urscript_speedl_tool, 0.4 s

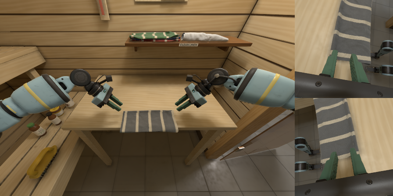R 162 373 351, -62 78 -2, -1 2 100, 28. L -147 374 352, 62 78 -2, -1 -2 -100, 28. Base. Head 0 42. Camera 1262, 0 67 74, 100 0 0

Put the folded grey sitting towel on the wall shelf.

speedl(in_tool([0.009, -0.035, -0.015, -0.47, 0.05, -0.38]), a=5) # right
rq_move(181) # right
speedl(in_tool([0.011, 0.036, -0.012, 0.45, 0.05, 0.36]), a=5) # left
rq_move(181) # left
set_base([0.000, 0.000, 0.000])
set_head([0.00, 0.00])
